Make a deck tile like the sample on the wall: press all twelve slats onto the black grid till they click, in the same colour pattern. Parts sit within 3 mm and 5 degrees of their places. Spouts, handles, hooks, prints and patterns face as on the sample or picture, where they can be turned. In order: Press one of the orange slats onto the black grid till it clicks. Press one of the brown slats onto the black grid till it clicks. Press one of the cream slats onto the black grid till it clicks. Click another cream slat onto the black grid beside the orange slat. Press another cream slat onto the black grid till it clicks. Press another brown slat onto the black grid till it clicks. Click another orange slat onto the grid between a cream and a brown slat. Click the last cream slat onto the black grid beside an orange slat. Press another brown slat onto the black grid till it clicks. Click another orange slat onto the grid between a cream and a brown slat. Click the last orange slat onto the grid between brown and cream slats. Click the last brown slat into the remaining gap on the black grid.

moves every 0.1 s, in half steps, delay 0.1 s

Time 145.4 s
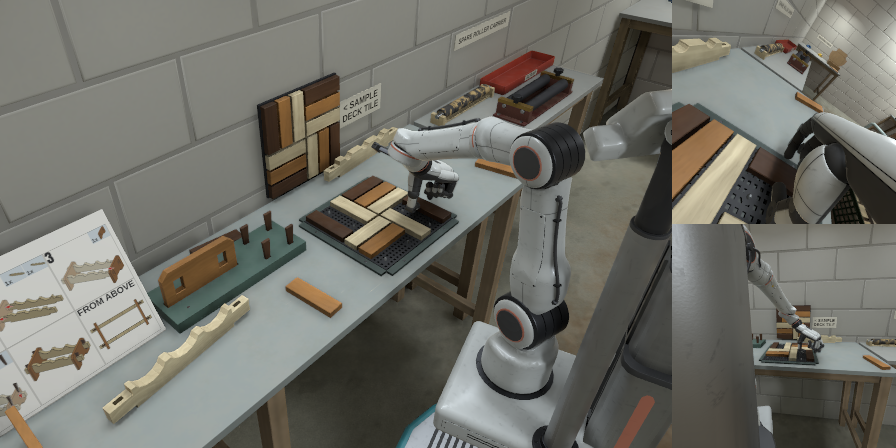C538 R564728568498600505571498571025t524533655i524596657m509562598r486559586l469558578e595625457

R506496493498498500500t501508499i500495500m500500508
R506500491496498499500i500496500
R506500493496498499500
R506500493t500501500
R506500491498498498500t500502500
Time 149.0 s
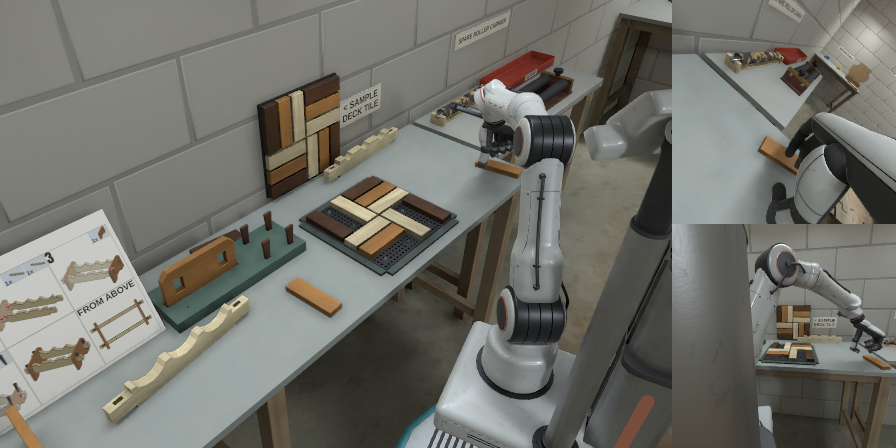C538 R624721618499600499555501583031t522530657i523603659m509562605r485557594l470556585e604635487

R543514540504498499500
R529516526504498499500
R516510513
hold
hold
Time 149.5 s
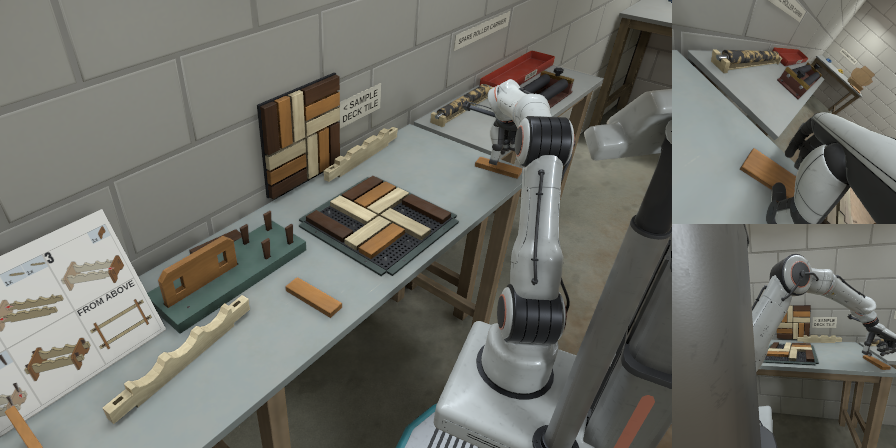C538 R631724624500600500554500584031t522530657i523603659m509562605r485557594l470556585e607638493

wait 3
R498498498
hold
R498498498
R498498498
hold
hold
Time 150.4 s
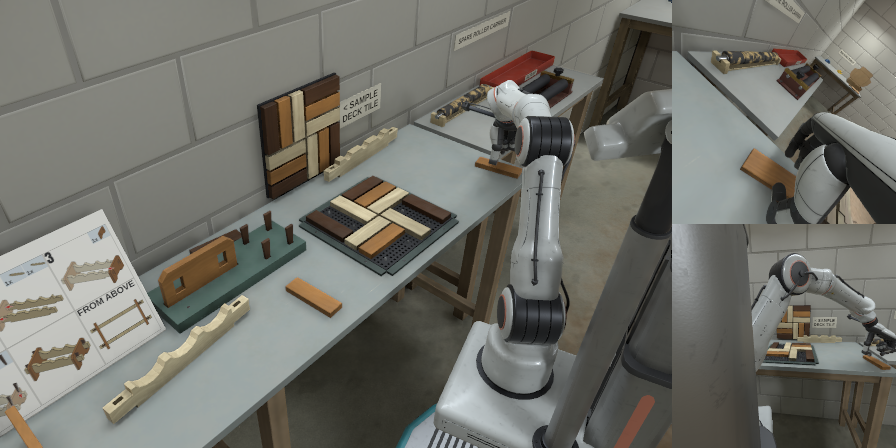C538 R631724624500600500554500584031t522530657i523603659m509562605r485557594l470556585e607638493

R494510501
R491522504
R491528504
R496524501500500500500
R498520500
R498514500t501503497i501498497
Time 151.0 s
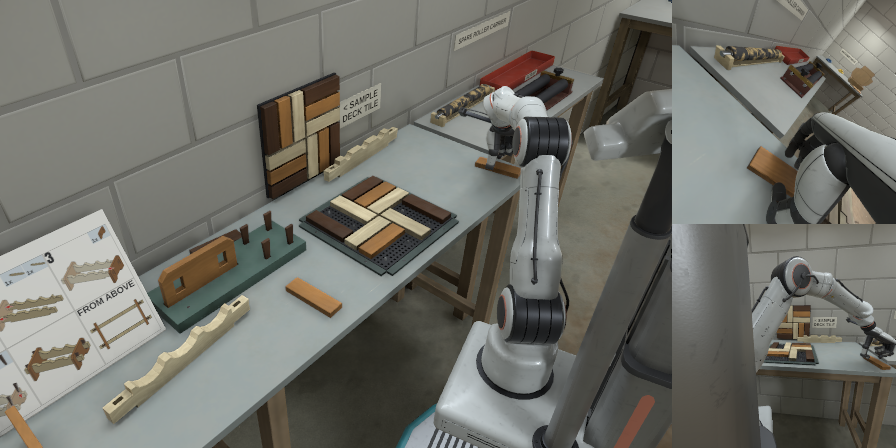C538 R629730625500600500554500584031t522530657i523603659m509562605r485557594l470556585e607640495

R498508498t501508497i501492497
Rt502511498i502489498
Rt501509499i501493499
R500498498t499495502i500499500
Rt499497500i500496498m500500499r500501498l500500499
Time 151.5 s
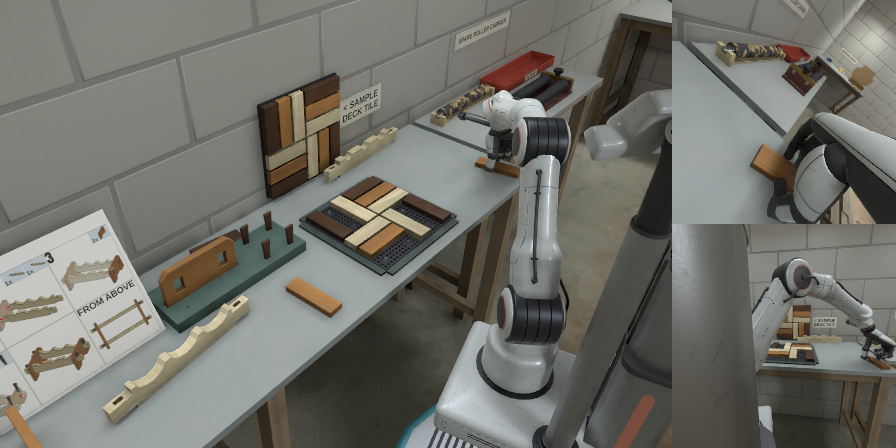C538 R629732625500600500554500584020t524538656i524595657m509562605r485557594l470556585e607640495

Rm500500497r500501497l500500497
Rt501504498i501494499m500500496r500501496
Rt501505498i501495499m500500496r500501496l501501497
hold
Rm500500498
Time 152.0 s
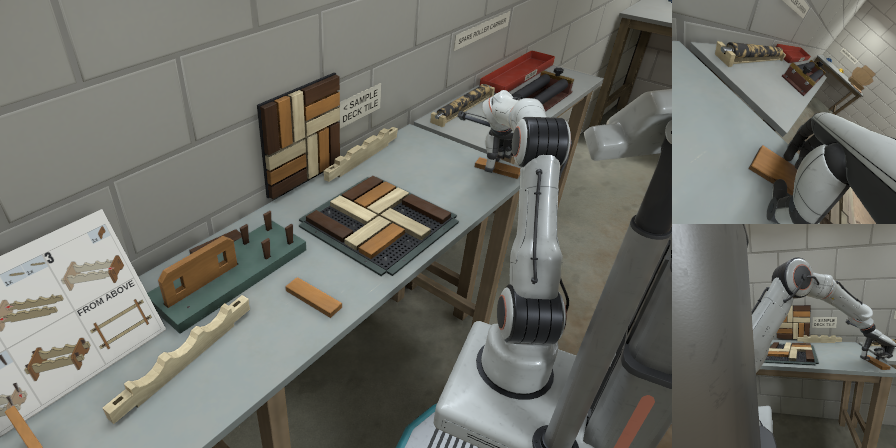C538 R629732625500600500554500584021t523535655i525592656m509562600r486558589l470556581e607640495

Rr500500499l500500499
Ri500495499
hold
Rt501506498i501494498m500500498r500501498l501500499
R498496498
R493478492t500508497i501493497m500500497r500501497l501501498
R485456485t500509497i501492497l500501498
R466446468500502500500
